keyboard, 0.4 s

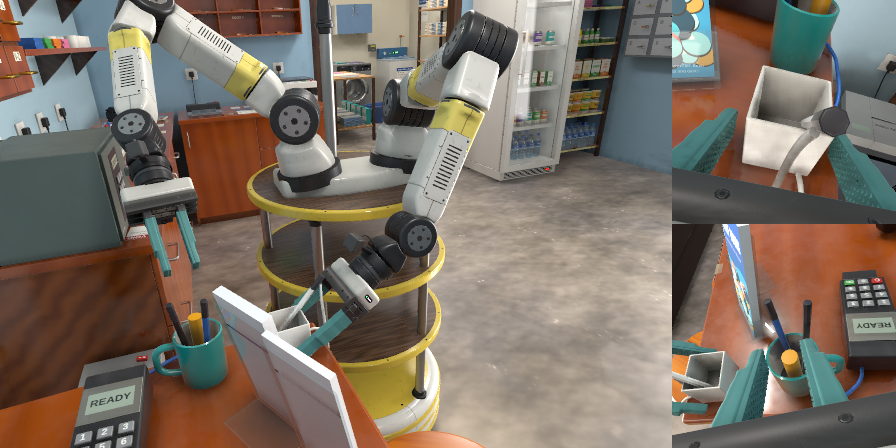R -259 314 599, 38 64 -67, -87 0 -49, 32. L -89 463 611, -78 53 -33, -39 -1 92, 86. Camera 1270, -2 40 92, 100 5 0

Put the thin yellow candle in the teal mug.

R> a12 r27 w23 L> d36 r25 w16
